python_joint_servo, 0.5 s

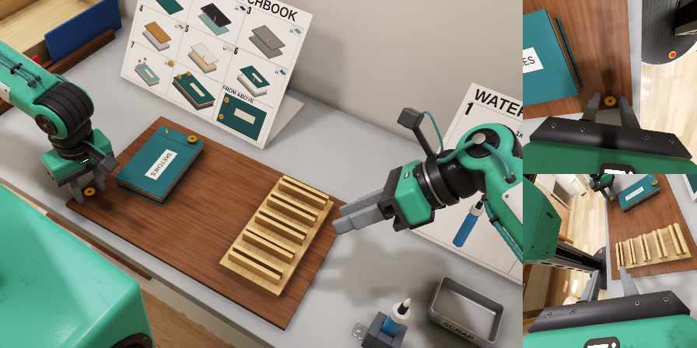R joints 110 62 -113 108 -35 76 -55, 465 -223 215, -39 62 -68, 91 15 -39, 36. L joints 98 59 -121 139 74 -71 158, 364 244 24, 0 0 -100, -97 24 0, 36. Torso joints 558. Base. Camera 44 -311 771, 57 32 -76, 56 -83 7
right.servo_j([1.925, 1.079, -1.965, 1.892, -0.611, 1.330, -0.961])
right.gripper.move(0.036)
left.servo_j([1.717, 1.029, -2.121, 2.423, 1.289, -1.241, 2.749])
left.gripper.move(0.036)
torso.move(0.558)
base.move(0.000, 0.000, 0.000)

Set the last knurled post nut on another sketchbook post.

left.servo_j([1.717, 1.032, -2.121, 2.426, 1.284, -1.242, 2.751])
left.gripper.move(0.016)
